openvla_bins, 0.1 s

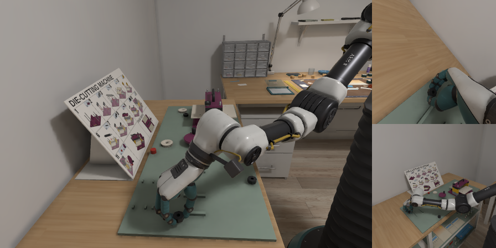R -17 212 512, 4 90 44, -94 19 -29, 17, tips 15 31 125, 24 63 125, 6 63 125, -10 40 59, -21 39 54. Base. Camera 455, -4 -90 -44

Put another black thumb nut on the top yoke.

129 121 128 128 122 125 6 128 128 128 128 128 128 128 128 128 128 128 128 128 129 127 128 128 128
